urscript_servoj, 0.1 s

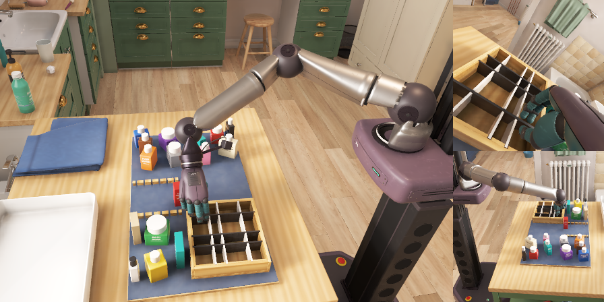R joints 39 86 61 66 -27 60 -87, 606 28 61, -7 8 -99, 4 100 7, 10, tips 15 34 124, 24 59 125, 7 59 125, -10 41 63, -22 39 56. Torso joints 810. Base. Camera 707 745 872, -17 -76 -63, -98 17 6
servoj([0.6815, 1.4975, 1.0682, 1.1449, -0.4670, 1.0391, -1.5181])
rq_move(229)
set_thumb([0.015, 0.034, 0.124])
set_index([0.024, 0.059, 0.125])
set_middle([0.007, 0.059, 0.125])
set_ring([-0.010, 0.041, 0.063])
set_little([-0.022, 0.039, 0.056])
set_torso([0.810])
set_base([0.000, 0.000, 0.0000])

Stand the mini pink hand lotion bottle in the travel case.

servoj([0.7106, 1.4333, 1.0820, 1.1884, -0.4469, 1.0484, -1.4776])
rq_move(228)
set_ring([-0.010, 0.041, 0.065])
set_little([-0.021, 0.039, 0.058])
